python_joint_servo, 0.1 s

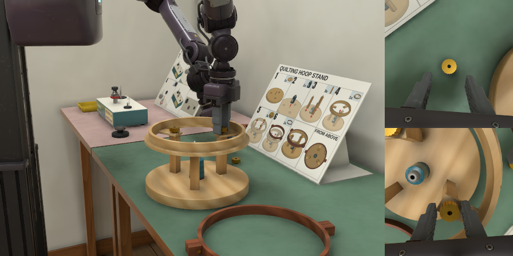R joints 106 5 -133 98 -47 10 -140, 435 -27 156, 0 0 -100, 64 77 0, 34. L joints 77 40 -121 99 -28 -26 -70, 487 130 64, 37 -19 -91, -46 -89 0, 46. Torso joints 879. Base. Camera 218 -1120 471, 12 95 -27, 99 -13 0
right.servo_j([1.843, 0.095, -2.320, 1.704, -0.820, 0.178, -2.444])
right.gripper.move(0.034)
left.servo_j([1.344, 0.706, -2.115, 1.730, -0.481, -0.457, -1.222])
left.gripper.move(0.046)
torso.move(0.879)
base.move(0.000, 0.000, 0.000)

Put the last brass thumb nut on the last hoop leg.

right.servo_j([1.841, 0.093, -2.321, 1.699, -0.820, 0.181, -2.445])
right.gripper.move(0.019)
